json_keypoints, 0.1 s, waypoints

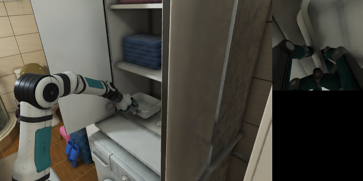R 673 201 69, 65 -2 -76, 20 -96 21, 30, tips 0 -25 144, 14 -5 145, 8 13 145, -17 22 146, 20 7 93. Camera 49 -522 660, 60 67 -44, 72 -69 -5
{"arm": {"points": [594.5, 204.1, 160.0, 668.0, 224.9, 64.2, 678.1, 177.4, 74.5], "thumb": [0.0, -25.0, 143.8], "index": [14.0, -5.0, 145.2], "middle": [8.4, 12.5, 145.0], "ring": [-17.4, 22.4, 145.7], "little": [19.9, 6.7, 93.2]}}

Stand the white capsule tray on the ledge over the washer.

{"arm": {"points": [588.7, 202.8, 162.3, 662.3, 217.1, 66.9, 669.6, 183.0, 74.1], "thumb": [0.0, -24.0, 143.8], "index": [9.6, -4.0, 142.8], "middle": [5.9, 9.4, 142.9], "ring": [-13.7, 22.8, 145.4], "little": [20.1, 6.6, 94.2]}}
